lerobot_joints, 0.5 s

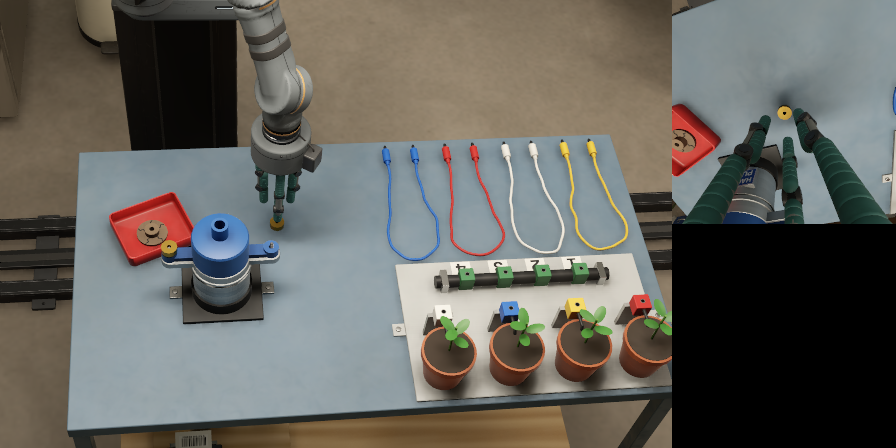R joints 14 -54 44 110 -9 31 3, 490 191 76, 0 -1 -100, -48 87 -1, 40. Torso joints 823. Camera 1650 99 1634, -58 10 -81, 7 99 7
{"j1.pos": 13.8, "j2.pos": -53.5, "j3.pos": 43.5, "j4.pos": 109.7, "j5.pos": -8.6, "j6.pos": 31.2, "j7.pos": 3.4, "grip.pos": 31, "t1.pos": 822.5}

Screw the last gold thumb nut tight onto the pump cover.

{"j1.pos": 14.7, "j2.pos": -54.5, "j3.pos": 46.6, "j4.pos": 109.4, "j5.pos": -6.9, "j6.pos": 27.4, "j7.pos": -8.0, "grip.pos": 31, "t1.pos": 822.5}
